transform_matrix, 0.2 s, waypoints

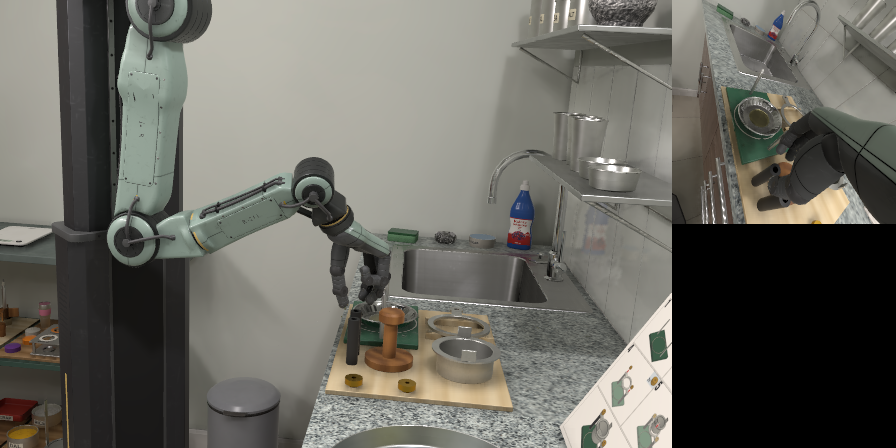R 271 289 1038, 0 0 -100, 6 100 0, 36, tips 20 29 149, 31 83 150, 8 84 150, -14 48 80. Base. Camera 1224 -585 1466, -74 63 -22, 64 77 5
matrix: -0.998 0.061 0.000 0.271 0.061 0.998 -0.002 0.289 0.000 -0.002 -1.000 1.038; gripper: 0.036; thumb: 0.020 0.029 0.149; index: 0.031 0.083 0.150; middle: 0.008 0.084 0.150; ring: -0.014 0.048 0.080
base: 0.000 0.000 0.000

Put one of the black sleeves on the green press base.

matrix: -0.998 0.061 0.002 0.272 0.061 0.998 0.005 0.289 -0.001 0.005 -1.000 1.022; thumb: 0.020 0.028 0.148
